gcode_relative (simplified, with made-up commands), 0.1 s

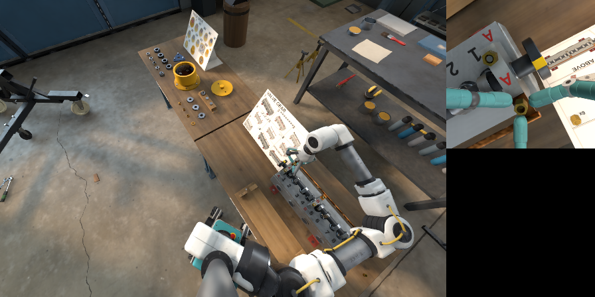R 536 -161 173, 0 0 -100, 100 -2 0, 21, tips 0 -17 167, 14 8 167, -15 8 167. Base. Camera 90 21 1017, 39 21 -90, 46 -89 -1

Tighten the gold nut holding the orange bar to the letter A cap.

G91 G1 X0.0 Y0.0 Z0.0 A0.2 B0.1 C0.1 S20.6
